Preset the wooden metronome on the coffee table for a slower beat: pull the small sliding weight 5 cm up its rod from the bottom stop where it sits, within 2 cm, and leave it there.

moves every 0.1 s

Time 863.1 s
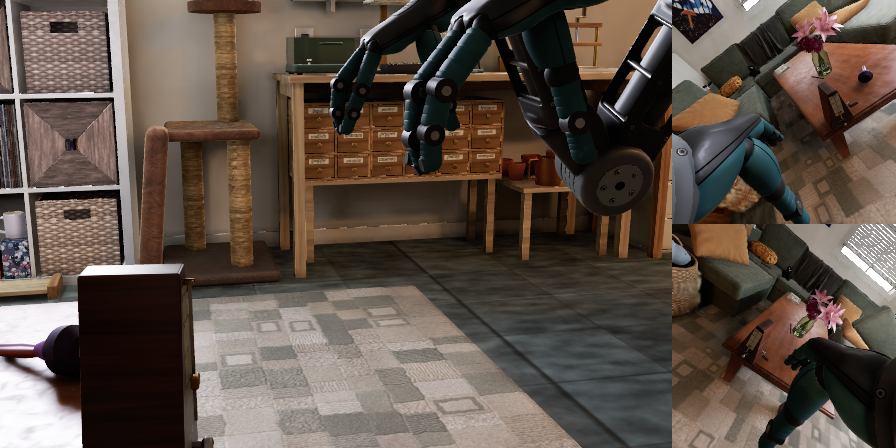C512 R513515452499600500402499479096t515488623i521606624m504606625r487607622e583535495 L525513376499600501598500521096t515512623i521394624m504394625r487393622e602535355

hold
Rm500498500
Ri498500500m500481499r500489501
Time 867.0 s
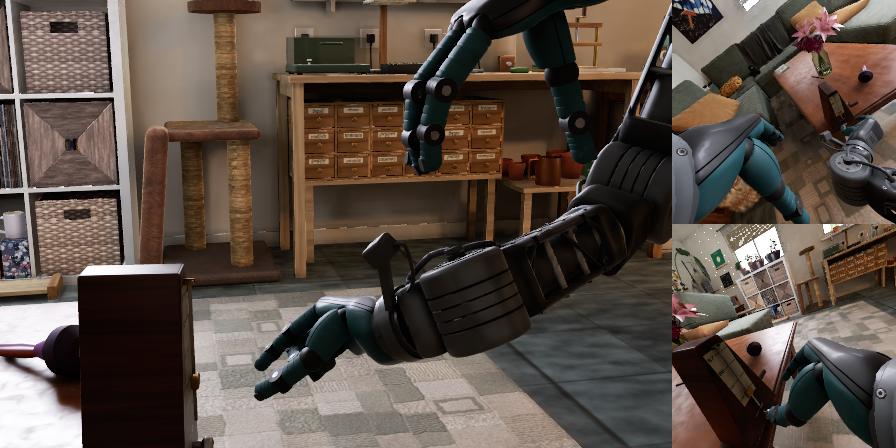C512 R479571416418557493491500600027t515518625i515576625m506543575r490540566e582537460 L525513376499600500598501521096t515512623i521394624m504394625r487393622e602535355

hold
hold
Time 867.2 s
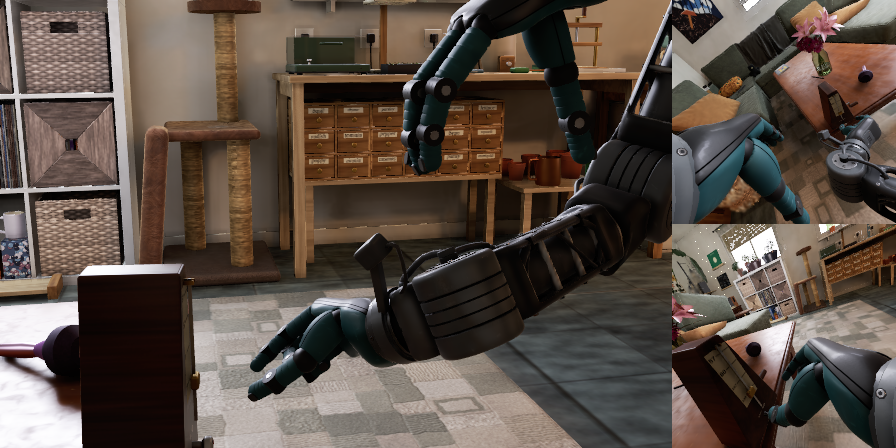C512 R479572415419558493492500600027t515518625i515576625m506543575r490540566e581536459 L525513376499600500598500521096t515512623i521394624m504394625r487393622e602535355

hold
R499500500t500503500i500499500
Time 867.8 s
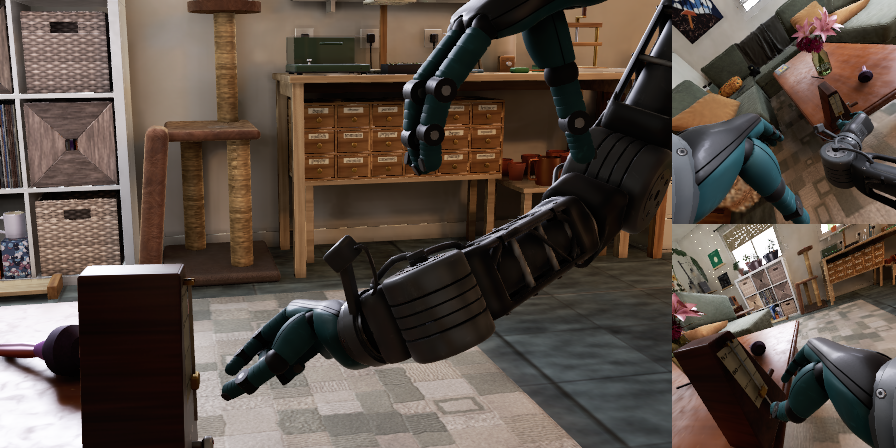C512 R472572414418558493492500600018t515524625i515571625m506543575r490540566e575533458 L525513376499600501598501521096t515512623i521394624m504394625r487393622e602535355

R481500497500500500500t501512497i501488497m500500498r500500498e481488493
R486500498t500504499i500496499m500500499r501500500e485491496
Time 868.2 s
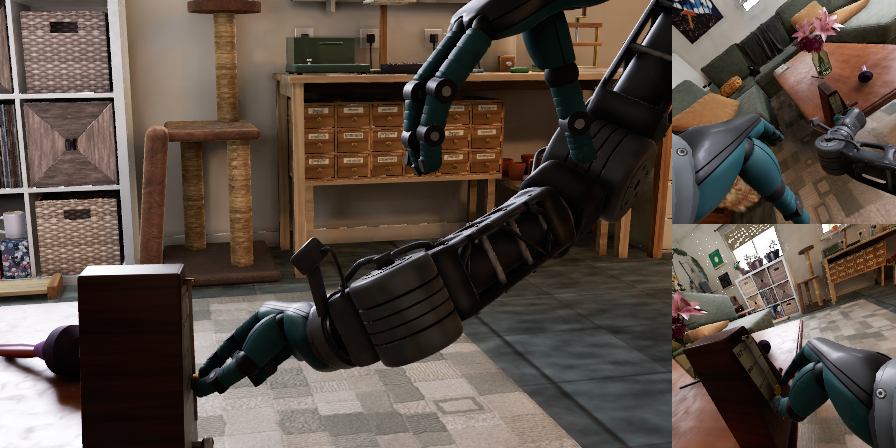C512 R466572413418557493492500600007t516532623i516563624m506543572r490540565e568529455 L525514376499600500598500521096t515512623i521394624m504394625r487393622e602535355

hold
Rt499493502m500500502
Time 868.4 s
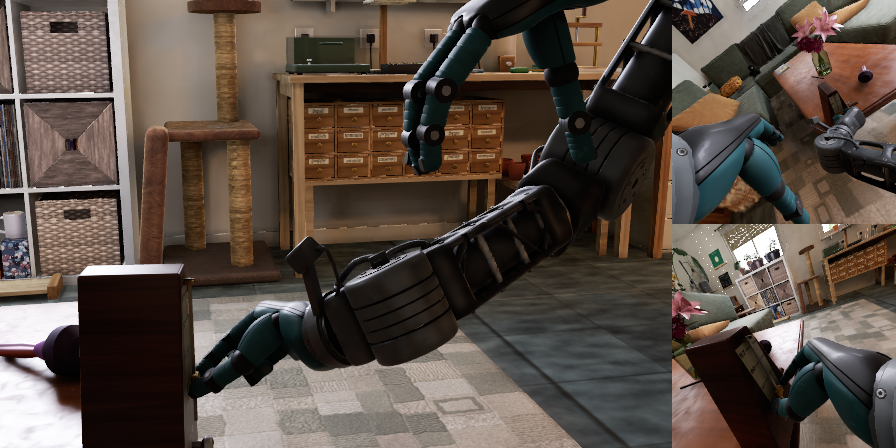C512 R465572413418557493492500600014t515527624i515568625m506544574r490540566e568529455 L525513376499600500598500521096t515512623i521394624m504394625r487393622e602535355

hold
hold
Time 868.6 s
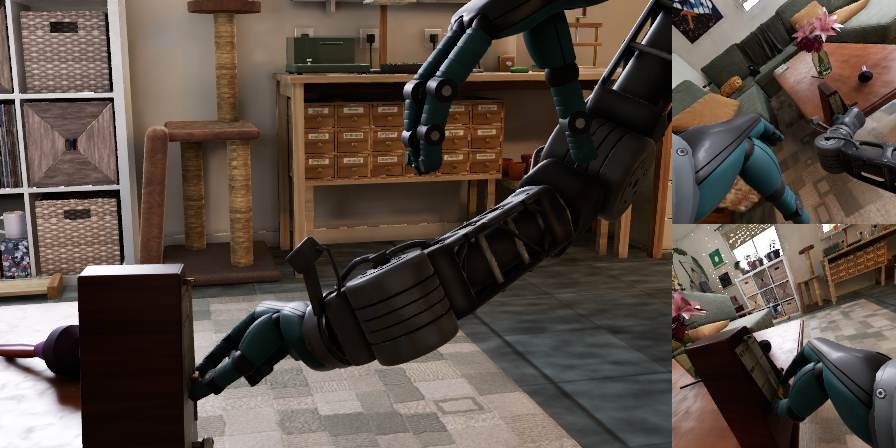C512 R466572413419558493491500600016t515525625i515569626m506544574r490540566e568529455 L525513376499600501598500521096t515512623i521394624m504394625r487393622e602535355

hold
R499500499t500507500i500494500
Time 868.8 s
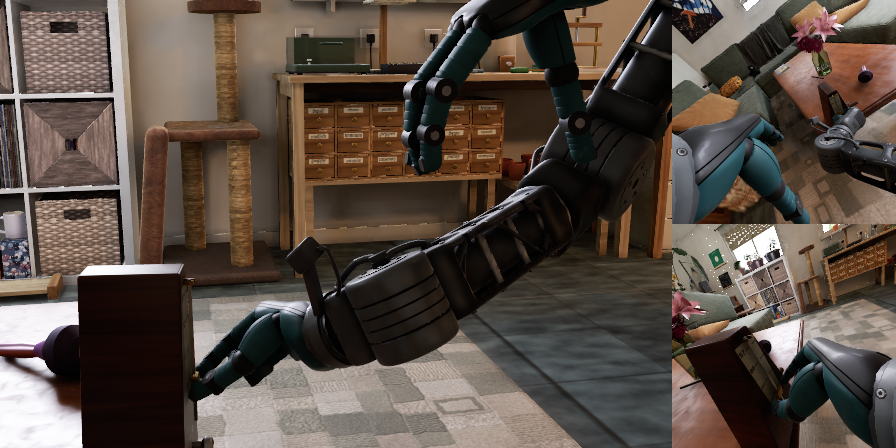C512 R466572413419558493492500600016t515525625i515569626m506544574r490540566e568529455 L525513376499600501598500521096t515512623i521394624m504394625r487393622e602535355

R498501499e495496499
Rt500507500i500494500e495496500
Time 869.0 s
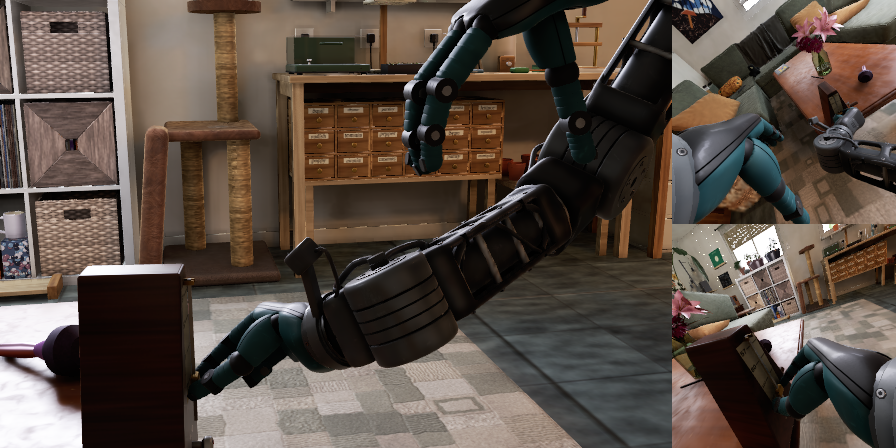C512 R465572413419558493492500600008t515530625i515564626m506544574r490540566e567528455 L525513376499600501598500521096t515512623i521394624m504394625r487393622e602535355

R499500500t500506500i500494500
Rt500505500i500494500
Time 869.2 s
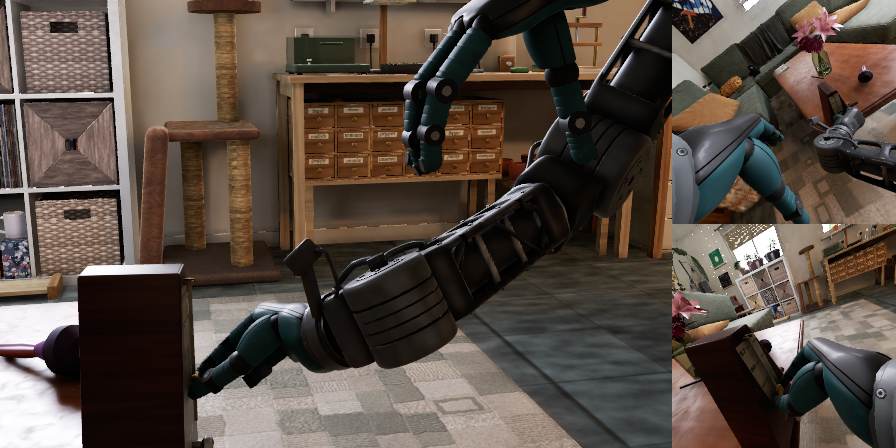C512 R465572413419558493492500600005t515533625i515562626m506544574r490540566e566528455 L525514376499600501598500521096t515512623i521394624m504394625r487393622e602535355

Rt500506500i501493500
Rt500504498i501495498
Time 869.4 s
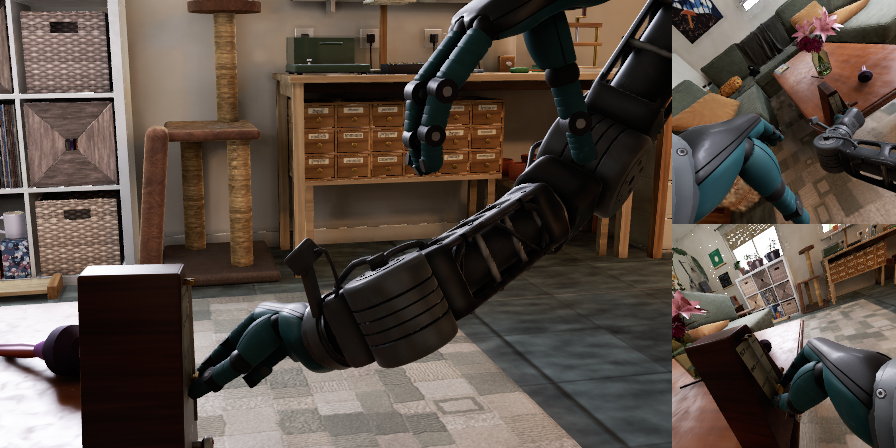C512 R465572413419558493492500600004t515534625i515561627m506544574r490540566e566528455 L526514376499600501598500521096t515512623i521394624m504394625r487393622e602535355

Rt501508497i502491497m500500498r500500499
Rt501512495i502487495m500500497r500500497
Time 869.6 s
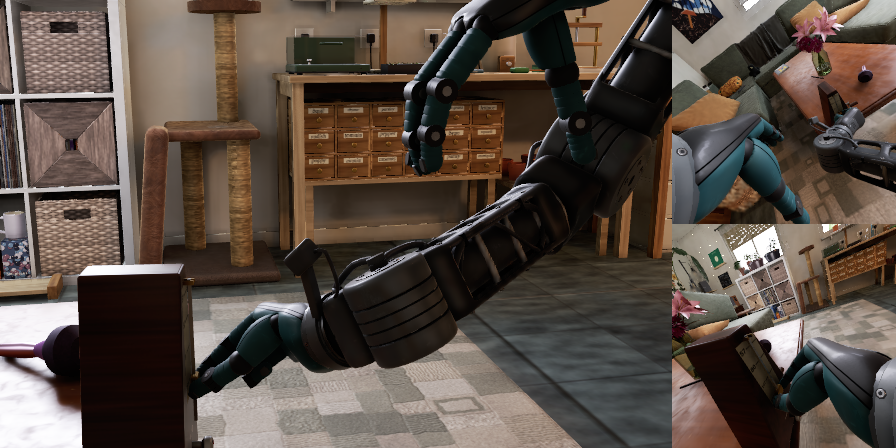C512 R465572413419558493492500600004t515534625i516561626m506544574r490540566e566528455 L525514376499600501598500521096t515512623i521394624m504394625r487393622e602535355

Rt501511496i502489496
R499496499m500500497r500500497
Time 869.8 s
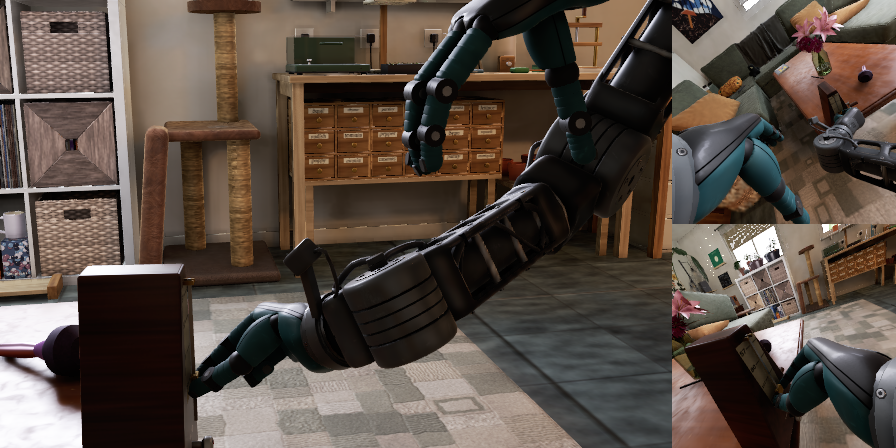C512 R465572413419558493492500600003t515534624i516560626m506544572r490540563e566527455 L525514376499600501598500521096t515512623i521394624m504394625r487393622e602535355

R499493499t500507498i501492497m500500497r500500497
R499488500t501505499i501494499m500500497e496500506
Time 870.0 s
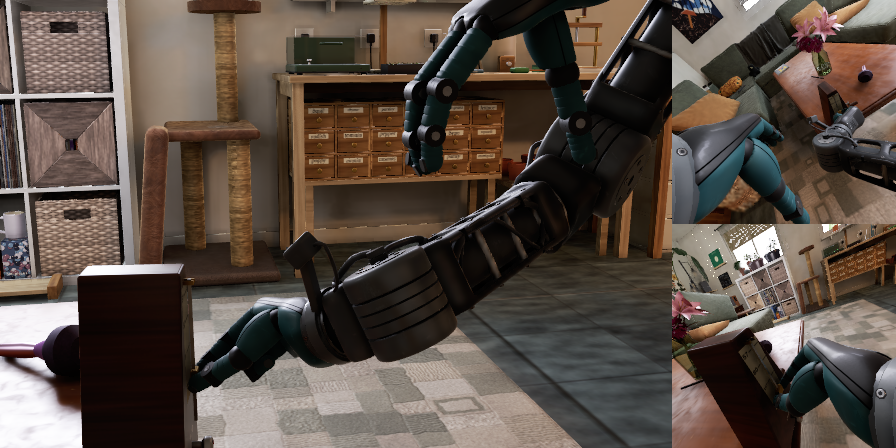C512 R465570413419558493492500600003t515534624i515561625m506544570r490540561e566528455 L526514376499600501598500521096t515512623i521394624m504394625r487393622e602535355

R499485500t500506498i501493498m500500497r500500497e495500508
R500482500t501508498i502491498m500500497r500501498
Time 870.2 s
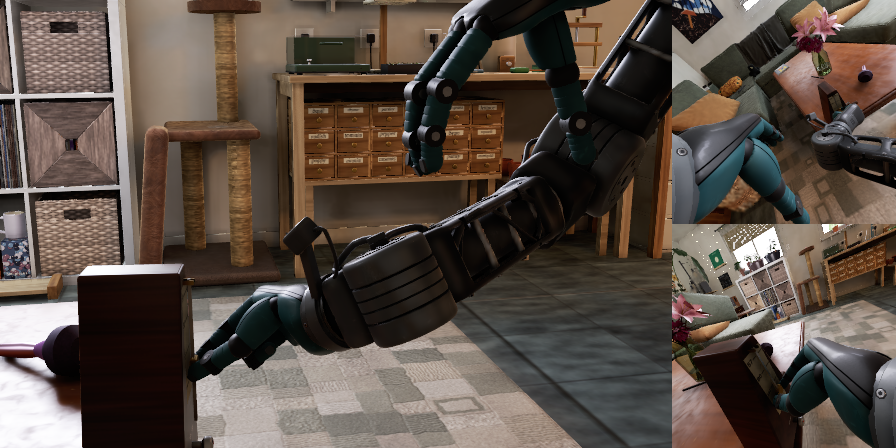C512 R465567413419558493492500600004t515534624i515561626m506544568r490540560e565528457 L526514376499600501598500521096t515512623i521394624m504394625r487393622e602535355

R500482499t501509497i502490497m500500497r500501498
R499484499t501510497i502489496m500500497r500501498
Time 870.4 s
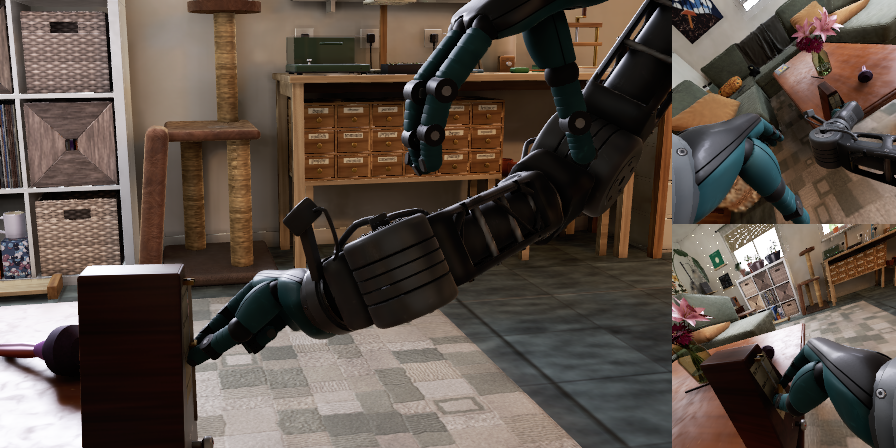C512 R465563413419558493492500600003t515534624i516561626m506544566r490541559e565528458 L525513376499600501598500521096t515512623i521394624m504394625r487393622e601535355

R499487500t501509498i501490497m500500497r500501498
R499490500t501510497r500501498
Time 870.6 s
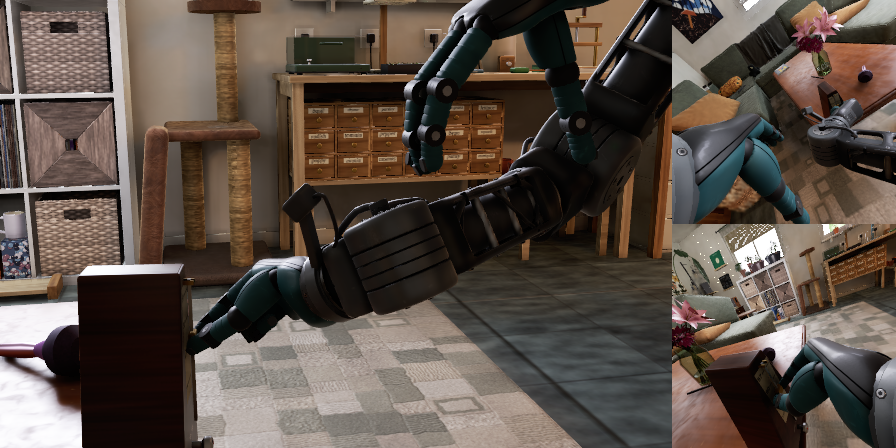C512 R465561413419558493492500600003t515534624i516560626m506544565r490542558e565528459 L526513376499600501598500521096t515512623i521394624m504394625r487393622e601535355

R499493500t501509497i501491497m500501498
Rt501505498i501494498m500501500
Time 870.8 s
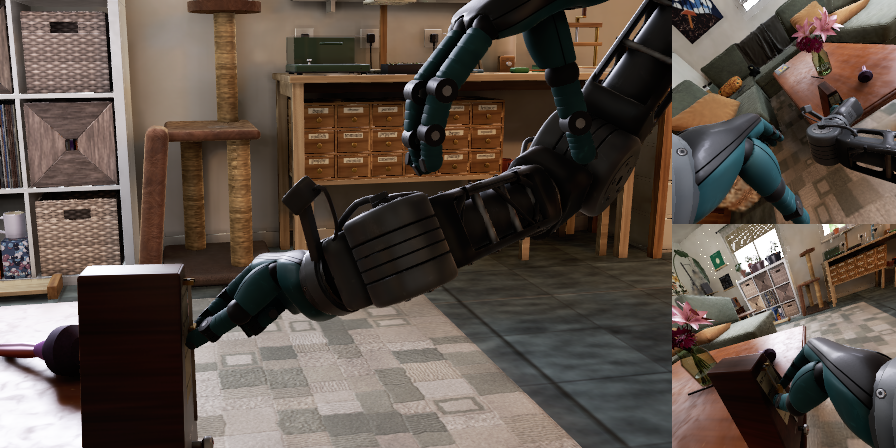C512 R465560413419558493492500600003t515534624i515560626m506545563r490542556e565528459 L526513376499600501598500521096t515512623i521394624m504394625r487393622e601535355

Rm500500501r500500501
Rm500499502r500500502
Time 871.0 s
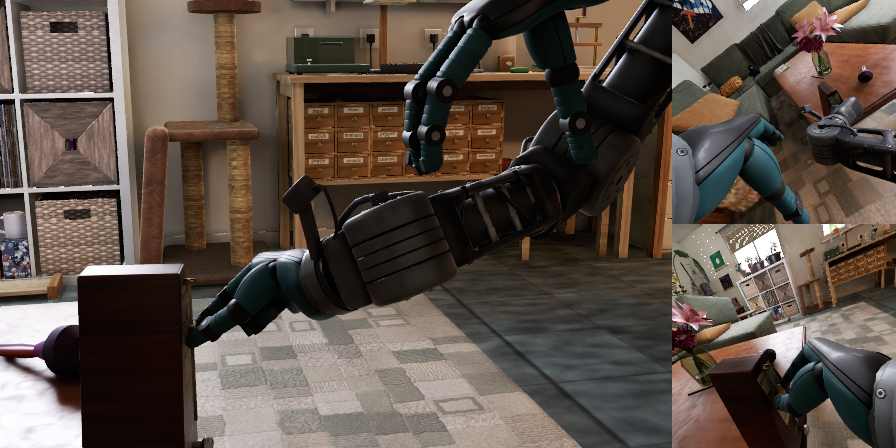C512 R465560413419558493492500600004t515533624i516560625m506545564r490542557e565528459 L526514376499600501598500521096t515512623i521394624m504394625r487393622e601535355

Rt501507499m500499502
Rt501506499i501495499m500500501
R500499499t500502500i500498500m500501500r500500499
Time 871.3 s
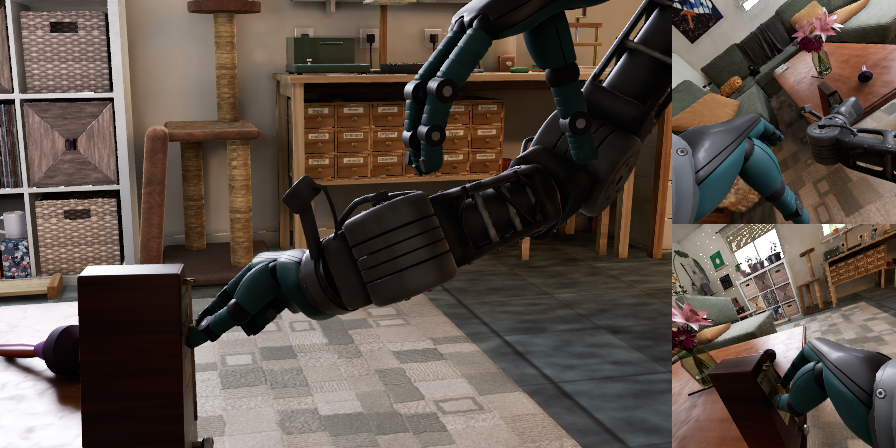C512 R465560413419558493492500600004t515534624i515561625m507544565r490542558e565528459 L526514376499600501598500521096t515512623i521394624m504394625r487393622e602535355

R500498499t500499500i500501500m500501499
Rt500496500i500503500
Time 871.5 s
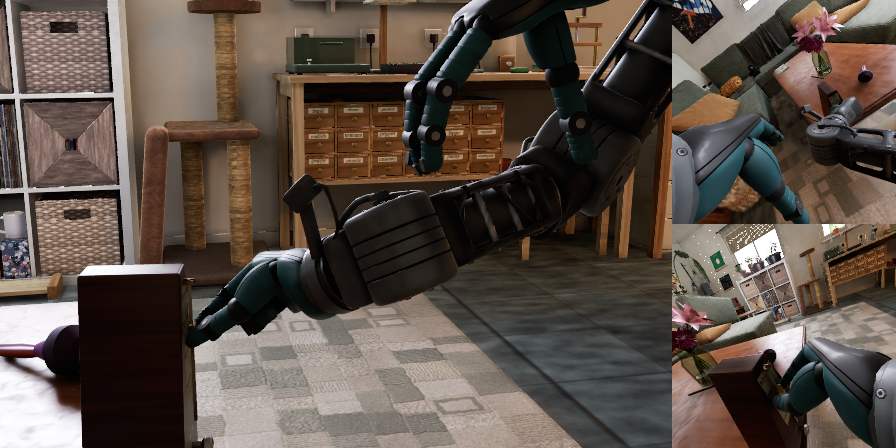C512 R465559413419558493492500600004t515534624i515561626m507545565r490542558e565528459 L526514376499600501598500521096t515512623i521394624m504394625r487393622e602535355

R499499500t500494499i500504499
Rt500483500i500517499m500498503r500499504
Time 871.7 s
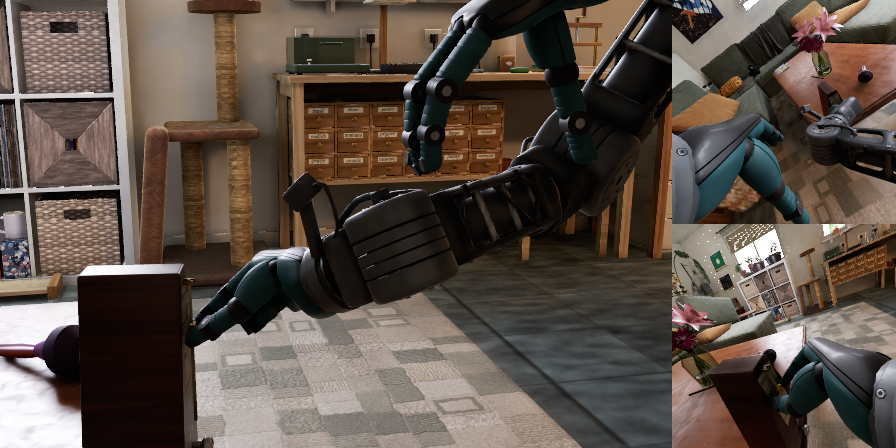C512 R465559413419558493491500600009t515531624i515563626m507545565r490542557e565528459 L525513376499600501598500521096t515512623i521394624m504394625r487393622e601535355

Rt500480500i500525499m500499504r500499505
Ri500526498m500500503r500499505
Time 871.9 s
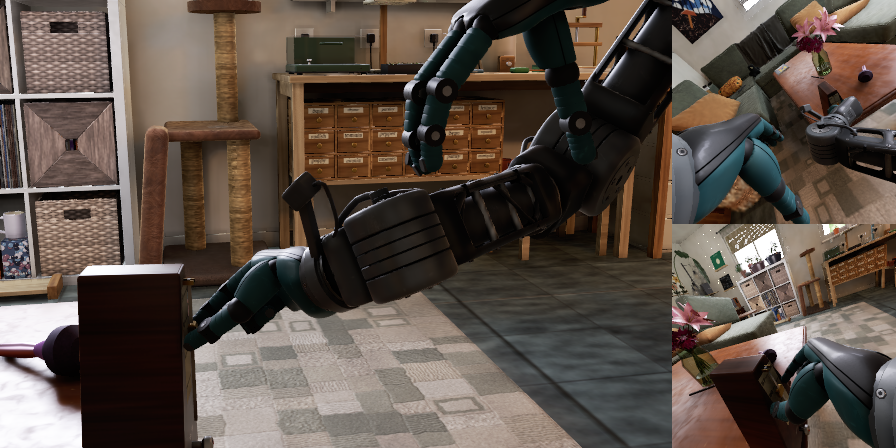C512 R465559413419558493491500600019t515523624i515571625m507544566r490542559e565528459 L525513376499600500598500521096t515512623i521394624m504394625r487393622e602535355

R501500501i501518498m500500506r500499505
R505500500i500501500m500500506r500499504
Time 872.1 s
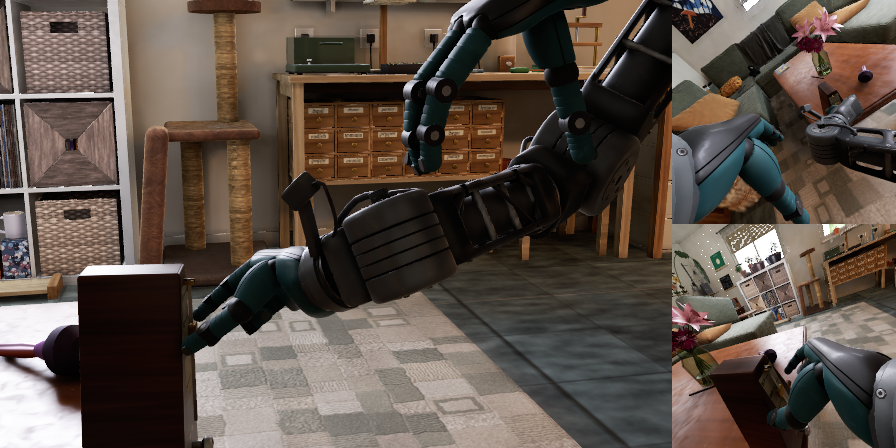C512 R465559413418557493491500600041t515512624i515591624m507544569r490541563e565528459 L525513376499600501598500521096t515512623i521394624m504394625r487393622e601535355

R511500501i500493502
R522500501i499491502
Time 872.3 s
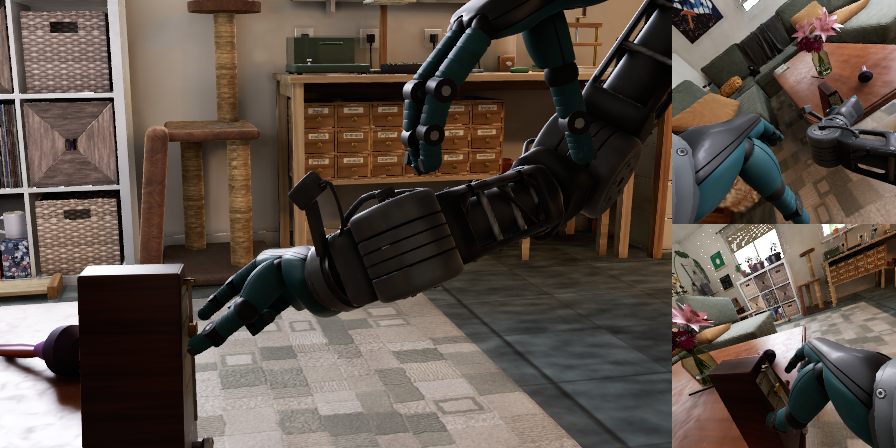C512 R467559413418558493491500600040t515511624i515588625m507544573r490540565e566529460 L525513376499600501598500521096t515512623i521394624m504394625r487393622e601535355

R532499502
R540497503e519513518
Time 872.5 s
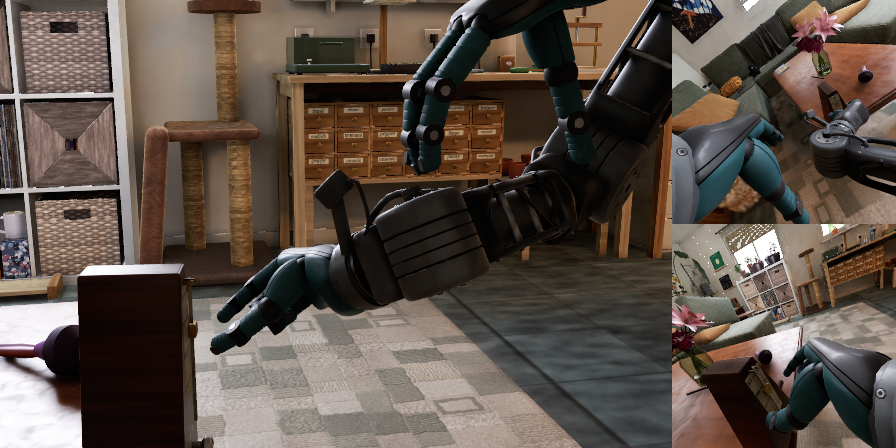C512 R473559414419558493491500600038t515510624i515584626m507544574r490540566e570531463 L525513376499600501598500521096t515512623i521394624m504394625r487393622e601535355

R544495504e520512519
R542494504e519511517
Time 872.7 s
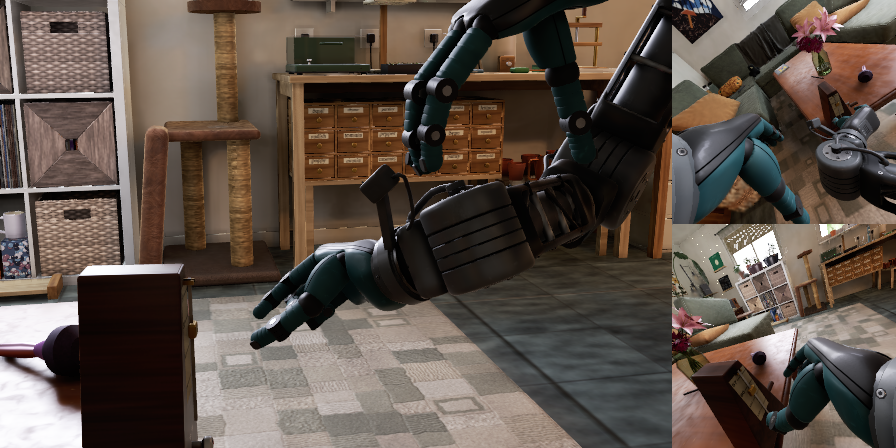C512 R482557415418557493491500600038t515510624i515583626m507544574r490540566e574534467 L525513376499600501598500521096t515512623i521394624m504394625r487393622e602535355

R537494502e517510513
R527494502e512506508
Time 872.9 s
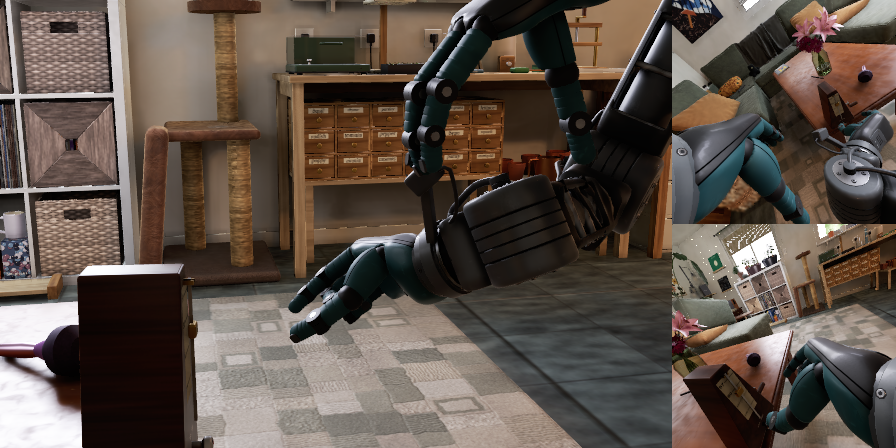C512 R490556415419558493491500600038t515510624i515583626m507544574r490540566e577536470 L526514376500600501598500521096t515512623i521394624m504394625r487393622e602535355

R518494501
R509497501
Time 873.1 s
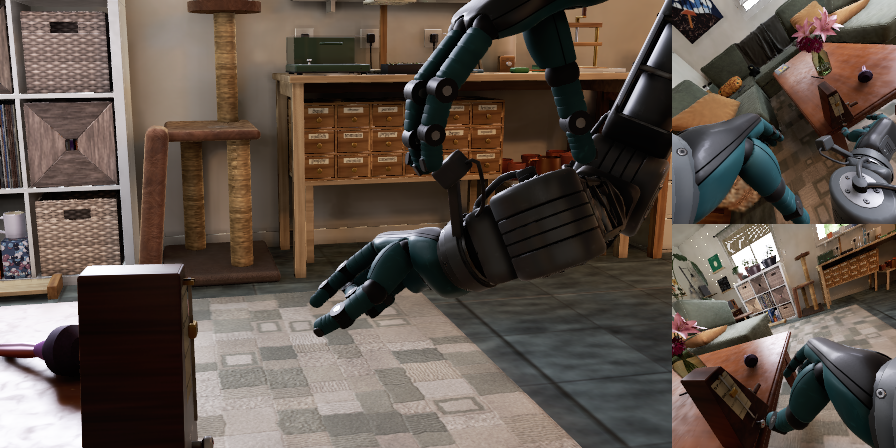C512 R494555415419558493491500600038t515510624i515583626m507544574r490540566e579537471 L526513376499600501598500521096t515512623i521394624m504394625r487393622e602535355

hold
hold
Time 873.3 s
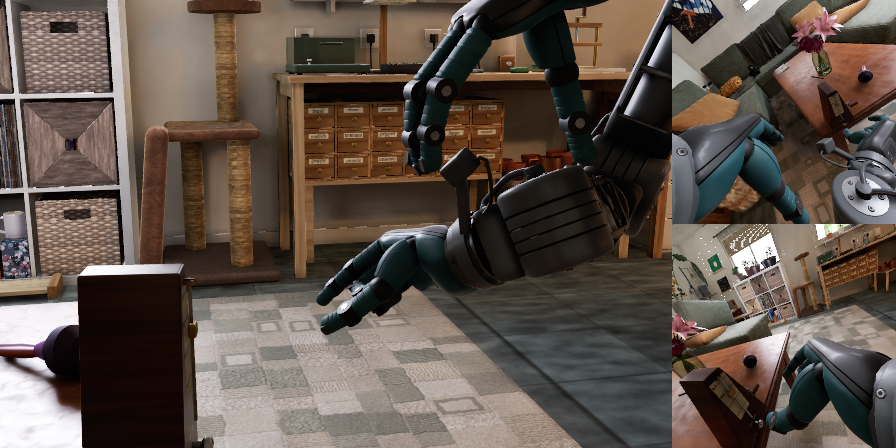C512 R495555416419558493492500600038t515510624i515583626m507544574r490540566e580537471 L525513376499600501598500521096t515512623i521394624m504394625r487393622e602535355

hold
hold
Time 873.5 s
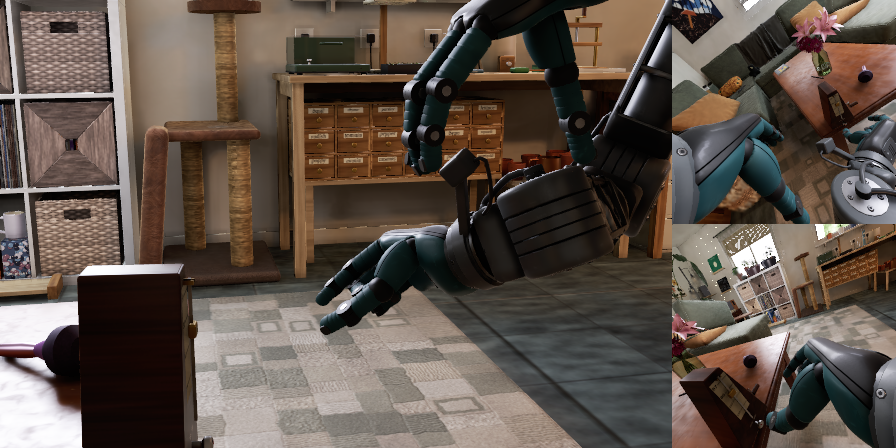C512 R495555416418558493492500600038t515510624i515583626m507544574r490540566e580537471 L525513376499600501598500521096t515512623i521394624m504394625r487393622e602535355

hold
hold
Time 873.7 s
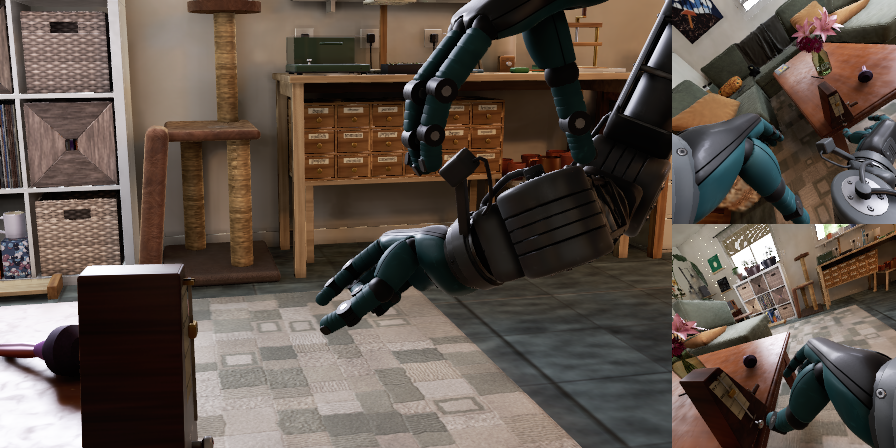C512 R495555416418557493492500600038t515510624i515583626m507544574r490540566e580537471 L525513376499600501598500521096t515512623i521394624m504394625r487393622e602535355

hold
hold
hold
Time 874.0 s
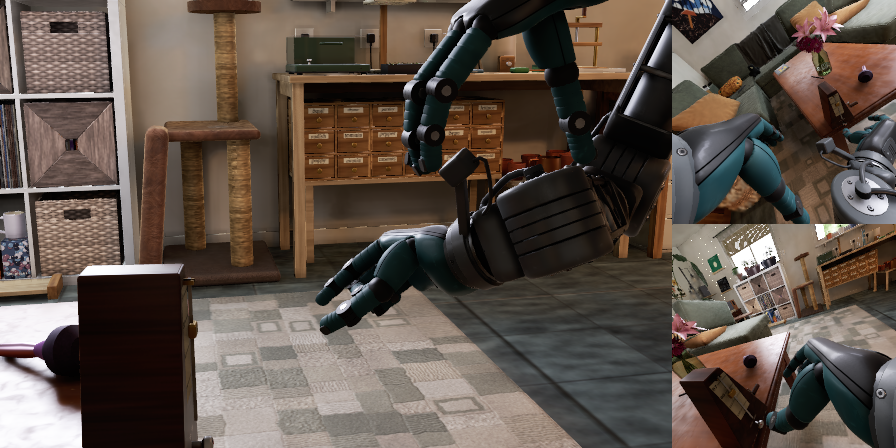C512 R495555416418557493492500600038t515510624i515583626m507544574r490540566e580537471 L525513376499600501598500521096t515512623i521394624m504394625r487393622e602535355

hold
hold
